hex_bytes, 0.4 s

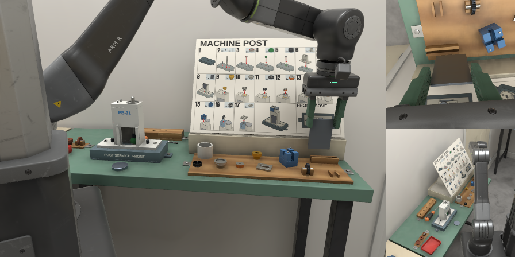R 322 183 665, 2 99 11, -99 1 13, 53. Camera 303, 0 28 96, 100 1 0

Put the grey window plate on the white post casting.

804ABC711800800800996
